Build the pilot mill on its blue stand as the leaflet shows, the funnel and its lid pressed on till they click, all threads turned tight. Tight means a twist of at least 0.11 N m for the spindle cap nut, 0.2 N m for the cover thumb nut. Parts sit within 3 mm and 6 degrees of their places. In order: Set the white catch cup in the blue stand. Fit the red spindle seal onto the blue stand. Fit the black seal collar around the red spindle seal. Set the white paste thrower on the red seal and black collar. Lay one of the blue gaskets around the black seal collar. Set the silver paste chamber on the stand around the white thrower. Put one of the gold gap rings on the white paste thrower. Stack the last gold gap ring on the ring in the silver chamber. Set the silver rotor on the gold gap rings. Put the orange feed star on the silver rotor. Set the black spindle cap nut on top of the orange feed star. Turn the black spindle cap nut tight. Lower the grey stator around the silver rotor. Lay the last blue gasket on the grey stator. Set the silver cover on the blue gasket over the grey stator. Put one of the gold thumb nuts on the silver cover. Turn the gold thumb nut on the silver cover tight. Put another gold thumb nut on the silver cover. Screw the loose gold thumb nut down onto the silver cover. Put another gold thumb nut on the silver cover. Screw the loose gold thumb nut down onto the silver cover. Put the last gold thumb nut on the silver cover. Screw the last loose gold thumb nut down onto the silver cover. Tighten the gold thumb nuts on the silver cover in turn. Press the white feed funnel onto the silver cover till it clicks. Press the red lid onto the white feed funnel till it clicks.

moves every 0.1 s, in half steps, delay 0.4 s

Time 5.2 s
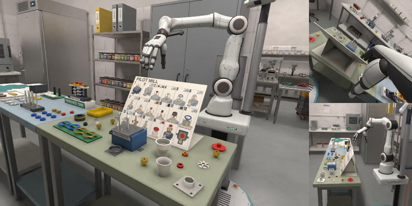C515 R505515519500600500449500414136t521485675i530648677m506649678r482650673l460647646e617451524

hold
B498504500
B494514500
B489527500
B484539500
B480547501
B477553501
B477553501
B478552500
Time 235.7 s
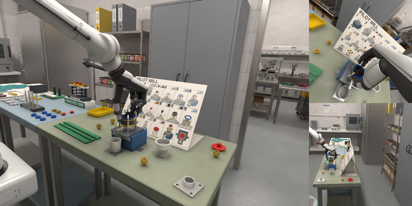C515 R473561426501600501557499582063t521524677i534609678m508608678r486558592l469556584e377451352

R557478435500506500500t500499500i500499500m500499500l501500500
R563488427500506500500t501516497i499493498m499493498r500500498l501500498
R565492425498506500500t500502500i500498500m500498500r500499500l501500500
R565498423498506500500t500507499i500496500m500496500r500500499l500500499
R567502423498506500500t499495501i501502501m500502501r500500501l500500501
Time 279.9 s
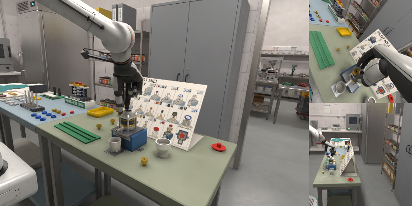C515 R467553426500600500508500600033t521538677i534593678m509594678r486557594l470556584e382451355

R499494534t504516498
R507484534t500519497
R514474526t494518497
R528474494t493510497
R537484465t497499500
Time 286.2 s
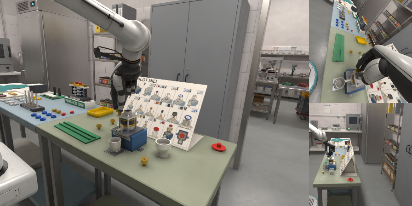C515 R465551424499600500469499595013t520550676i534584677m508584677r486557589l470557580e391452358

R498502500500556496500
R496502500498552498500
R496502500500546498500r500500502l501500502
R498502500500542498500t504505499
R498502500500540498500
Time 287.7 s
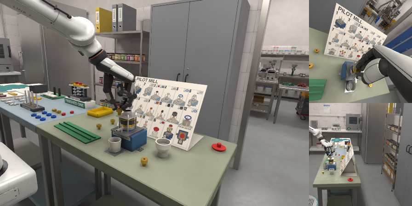C515 R465552424500600501589500546012t522550676i533583678m508584677r486558587l470557579e364453341

R500506500498564500500
R500506500498568500500
R500506500498568502500
R502506500496568502500
R502506500496568502500t501504499i500500499
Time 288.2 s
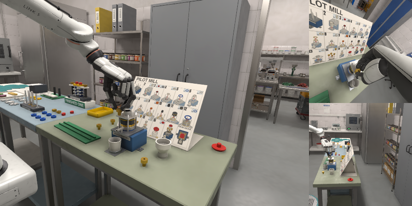C515 R465551424500600501600500501012t522550676i533583678m508584677r486558587l470557579e370452343

R500506500498568502500
R500506500498566502500
R500506500498558502500
R502506500498544502500
R500506498500526502500
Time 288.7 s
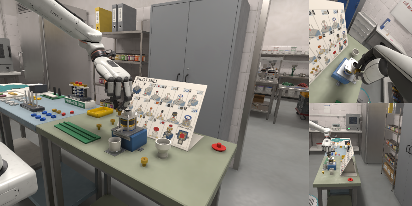C515 R465551424500600500581500441011t521550676i533582677m508584677r486558587l470557579e382451359

R500506498500512502500
hold
hold
hold
R500504498500496500500t502502500m500499500
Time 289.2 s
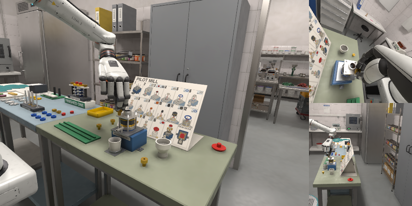C515 R465551424499600500546500411011t520551676i533583677m508584677r486558587l470557579e390454371

R500502498500490500500t500501500m500499500
R498502498500478500500t500499500i500501500m500501500
R498504498500466500500t500498500i500502500m500502500
R500502498500448500500t500498500i500502500m500503500
R500502498500432500500
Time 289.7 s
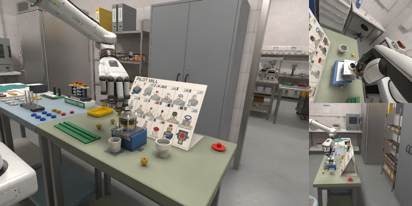C515 R465551424499600500547500412011t520551676i533583677m508584677r486558587l470557579e390454371

R498500496500424498500i500501500
R496498496502424498500
R498498496502424500500
R500498496502424498500
R498498496502430498500t499501499i500499500
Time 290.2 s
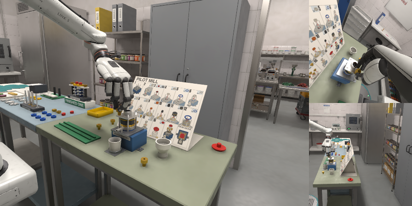C515 R465552424498600499582500442017t520547676i533585677m508587677r486558587l470557579e384452362

R498498496502434498500t499502499
R500498498502442498500
R500498498502452500500
R500498498502456500500i500498500
R500498498502460498500
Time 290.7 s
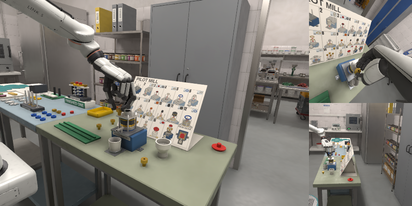C515 R464552424499600498600501509017t520548676i533587677m508587677r486558587l470557579e371452344

R500498498502462498500i499498499
R502498498502464500500
R502498498502464500500t500501500i499498499
R502498498502464500500i500498499
R500500498502464500500
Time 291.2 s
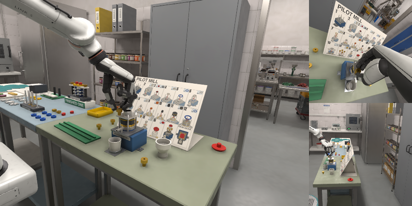C515 R464552424500600498586501551017t520548676i534586677m508587677r486558587l470557579e364453341

R500500500502462502500
R502500500502460502500
R502500500502460500500
R502500498500454500500t500501500i500499500
R502498498500446500500
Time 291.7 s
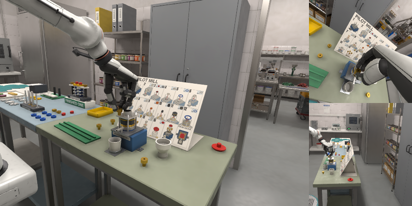C515 R465552424500600499564500577016t520548676i533585676m508587677r486558587l470557579e364453344

R502500500502442502500
R502500500502434502500
R502500500500426502500i500500501
R502500500500424502500i500501501
R502502500500430502500t501499501i501501502m501497501r500499507l500498506
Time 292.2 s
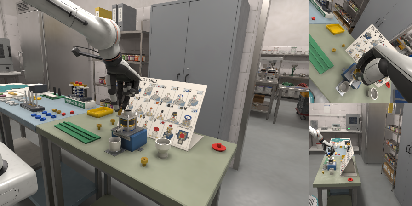C515 R465551424501600500524500597016t520548676i533584676m508587677r486558587l470557579e372451350

R502502500500442502500i501498501m501496500
R502502500498456504500t501499500m500495500
R500504500498472504500t500503499i499499499m500500499
Rt500510498i499497499m500498499r500500498l501501498
R498502498500506500500t501515496i499495498m500497498r500500496l501501496
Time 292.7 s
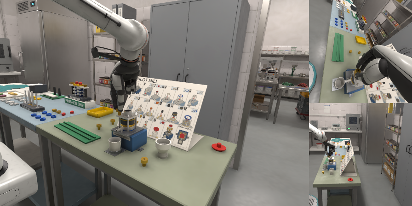C515 R465551424501600501459499591017t521547677i534586678m509586678r486557591l470555582e391452358

R498502498500524500500t501516495i499493498m500495498r500500496
R496502500500546500500i498492497m500494498r500500496l501501496
R498502500500562500500t501512496i498494498m500495498r500500496l501501496
R498502500500566500500t503510498i499495499m500496499r500501496
R498502500500568498500t504506499i500498500m499498500r500501496l500501497
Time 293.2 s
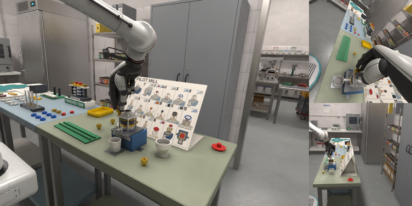C515 R465551424500600501448499585013t521549676i534585678m509584677r486557590l470556581e398454361

R498502500500568498500t505506499r499502498l500501499
R496502498502564498500r499501500l500500501
R498502500500562498500
R496504500500556498500t505506499i499498499r500500502
R496504500500550496500
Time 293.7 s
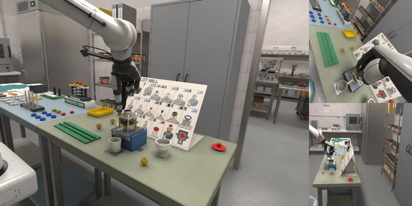C515 R465551424499600500503500600013t518549676i534583678m509584678r486558584l470557576e383451355

R498504500500544496500t505506499l501500501
R498504500500540498500
R498504500500540500500
R498504500498538500500
R498504500498538498500
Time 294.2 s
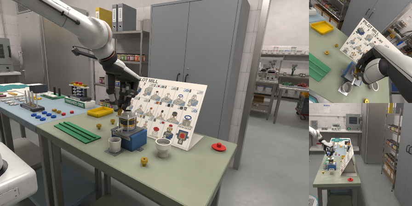C515 R465551424499600500554500584012t519550676i534583677m508584678r486559586l470557578e368452347

R500506500500536498500
R500506500500536500500t503504499m500496498
R500506500498538500500
R500506502498540500500
R498506502498542500500
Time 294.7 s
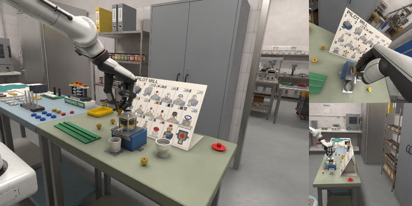C515 R465551424500600500580500559011t521551676i534583677m508584678r486559586l470557578e363453342

R500506500498550500500
R500506500498556500500
R500506500498562500500
R500506502498566500500
R500506502498568500500
